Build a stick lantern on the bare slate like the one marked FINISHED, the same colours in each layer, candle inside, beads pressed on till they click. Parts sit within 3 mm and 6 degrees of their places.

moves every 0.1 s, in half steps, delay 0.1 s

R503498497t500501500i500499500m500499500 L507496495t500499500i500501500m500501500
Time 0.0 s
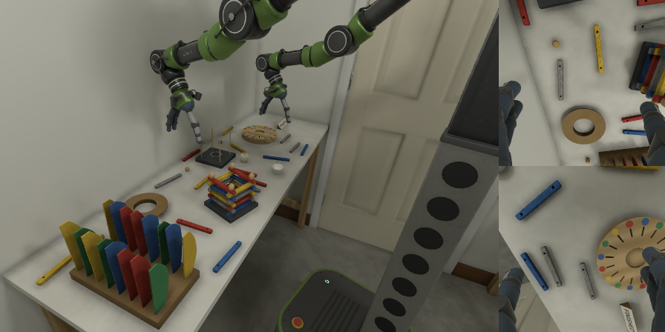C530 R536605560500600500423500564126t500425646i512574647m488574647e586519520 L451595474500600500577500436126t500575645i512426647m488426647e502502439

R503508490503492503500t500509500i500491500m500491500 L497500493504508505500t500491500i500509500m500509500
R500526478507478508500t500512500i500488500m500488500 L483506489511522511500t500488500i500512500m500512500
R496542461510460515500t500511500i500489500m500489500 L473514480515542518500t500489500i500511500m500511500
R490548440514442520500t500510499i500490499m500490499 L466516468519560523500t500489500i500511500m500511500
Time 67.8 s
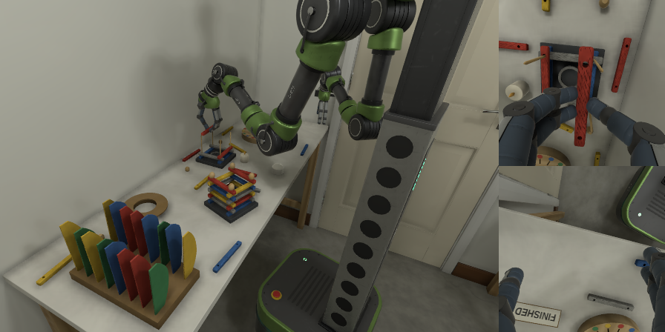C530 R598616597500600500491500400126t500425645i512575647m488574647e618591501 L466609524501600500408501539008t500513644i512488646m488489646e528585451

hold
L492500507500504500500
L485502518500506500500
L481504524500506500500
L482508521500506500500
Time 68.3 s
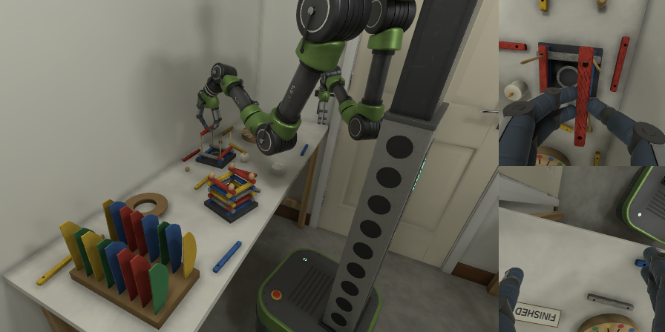C530 R598616597500600500491500400126t500425645i512575647m488574647e618591501 L465609525501600500409501541008t500513644i512488646m488489646e527585452

L488510515
L494510506
L498514501
L501520497
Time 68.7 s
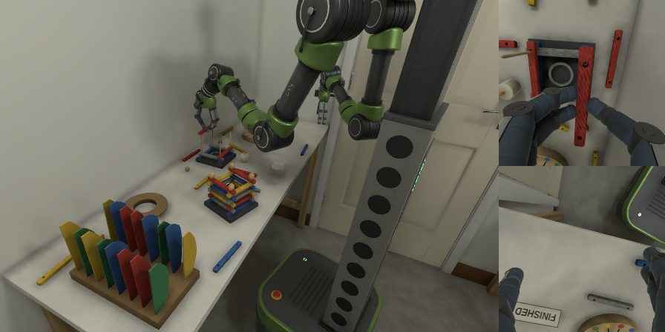C530 R598616597500600500491500400126t500425645i512575647m488574647e618591501 L462611528501600500410501543008t500513644i512488646m488489646e525583454

L501538497
L501554497
L502566499
L502570499501500502500
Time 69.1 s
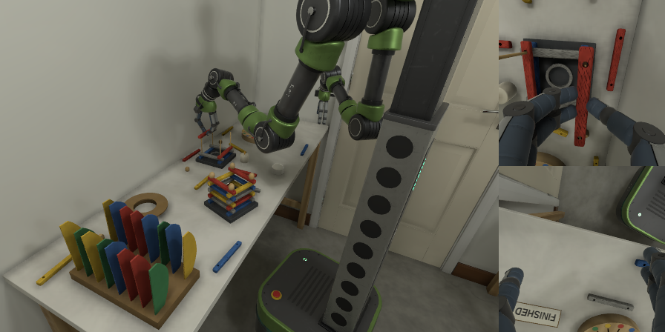C530 R598616597500600500491500400126t500425645i512575647m488574647e618591501 L462616528501600500410501543008t500513644i512488646m488489646e526584453

L501574497
L501572497
L501556497
L499538498
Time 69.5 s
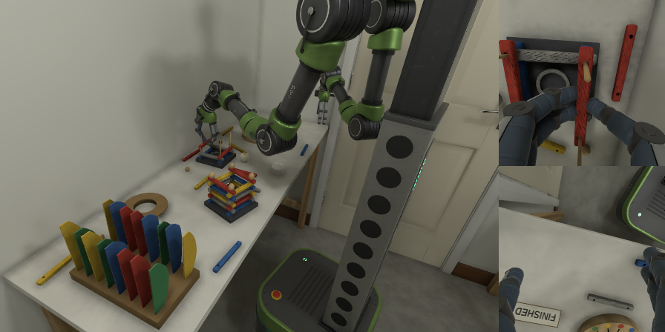C530 R598616597500600500491500400126t500425645i512575647m488574647e618591501 L462628528500600500410500543008t500513644i512488646m488489646e528585451

hold
hold
L501502497
hold
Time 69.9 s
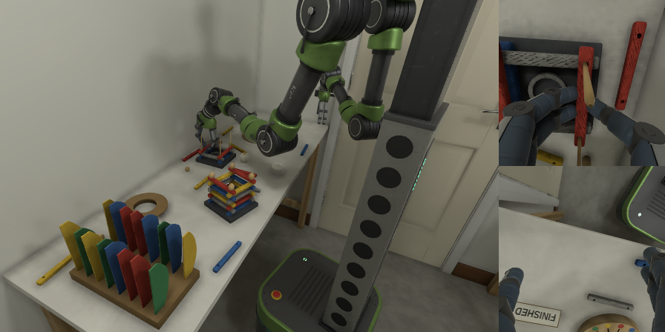C530 R598616597500600500491500400126t500425645i512575647m488574647e618591501 L462633528500600500410500543008t500513644i512488646m488489646e528585451

hold
Lt500491497i500508497m500508497
Lt500499500i500501500m500501500
Lt500501500i500498500m500498500
Lt500502500i500497500m500497500
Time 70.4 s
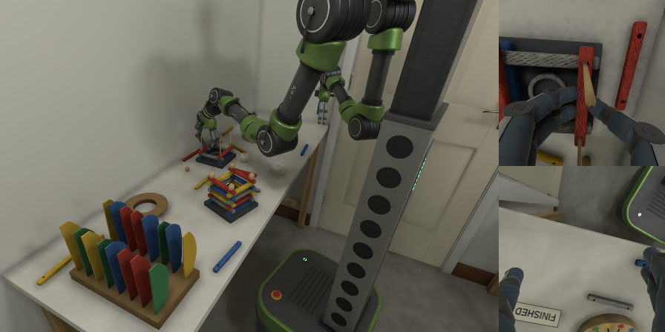C530 R598616597500600500491500400126t500425645i512575647m488574647e618591501 L462633528500600500410500543010t500515645i512487646m488488646e528585450

Lt500503500i500497500m500497500
hold
Li500497500m500496500
hold
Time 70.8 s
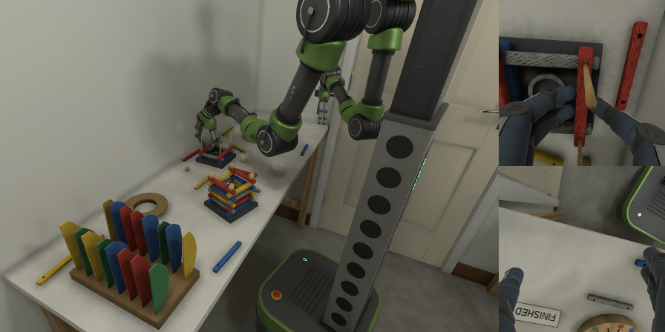C530 R598616597500600500491500400126t500425645i512575647m488574647e618591501 L462633528500600500410500543017t500518645i512484646m488485646e528585450

L501486497t500501500i500498500m500497500
L501464497
L513442494500496500500t500501500i500499500
L533428484500488500500
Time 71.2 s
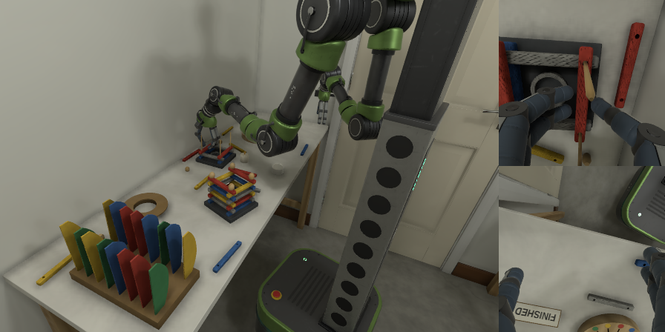C530 R598616597500600500491500400126t500425645i512575647m488574647e618591501 L462630528500600500410500543020t500519645i512482646m488482646e528585450

L563432469500474500500t500509500i500491500m500491500
L595448452500458500500t500515500i500485500m500486500
L622468449499446498500m500487500
L639488456499438498500t500508500
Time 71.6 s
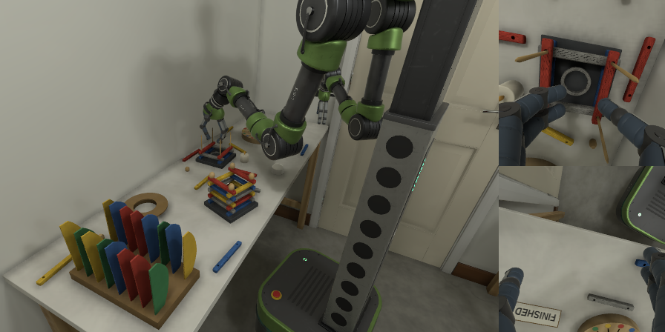C530 R598616597500600500491500400126t500425645i512575647m488574647e618591501 L472620523500600500404500529040t500529645i512472646m488472647e532587448

L642504476499438498500i500497500
L637516497500444500500
L614526511498458501500
L586536515
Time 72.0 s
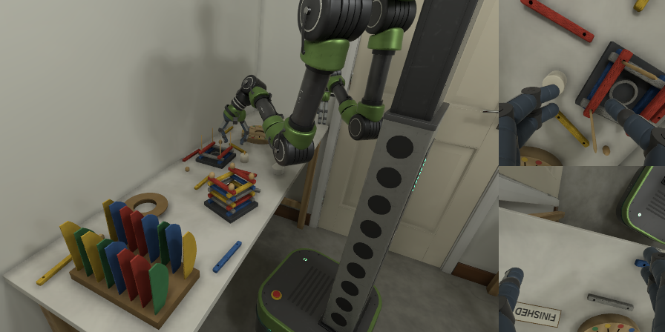C530 R598616597500600500491500400126t500425645i512575647m488574647e618591501 L494621520500600501400500498050t500534645i512467646m488467647e540589442

L555534511
L529524505
hold
L504504499
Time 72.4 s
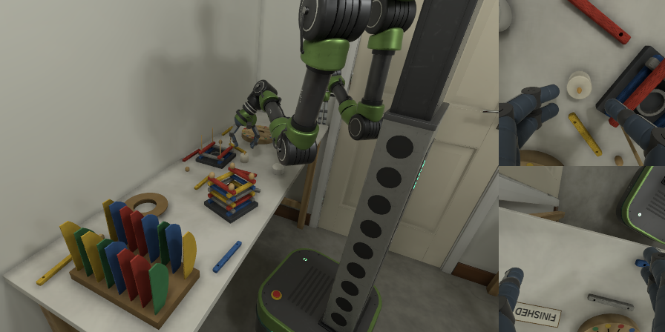C530 R598616597500600500491500400126t500425645i512575647m488574647e618591501 L503625522500600500400500490050t500534645i512467646m488467647e542589443

hold
hold
hold
L501512497502500499500
L501526496
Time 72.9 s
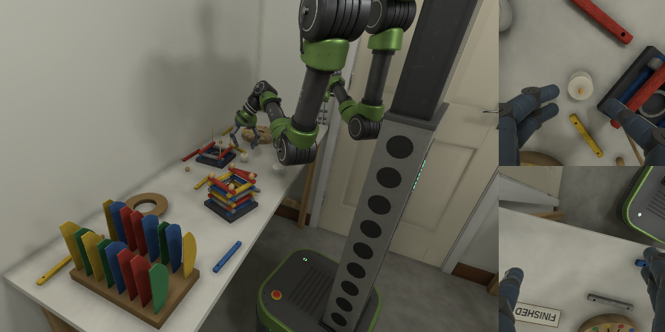C530 R598616597500600500491500400126t500425645i512575647m488574647e618591501 L503626522500600500400500490050t500534645i512467646m488467647e543589442

L501542496
L501550496
L501550497
L501544497t500496500i500504500m500504500
